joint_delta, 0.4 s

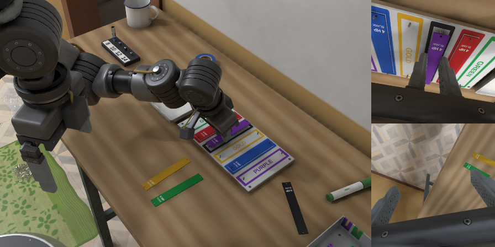R joints 138 -8 -130 103 -35 37 -158, 457 8 274, 0 0 -100, 0 100 0, 110. L joints 36 12 -14 81 2 -104 58, 647 330 35, 21 27 -94, -79 61 0, 19. Torso joints 782. Camera 734 -327 746, -18 67 -72, 97 26 0

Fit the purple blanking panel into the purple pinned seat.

R499501499500500500499500 L554480477440502503512481
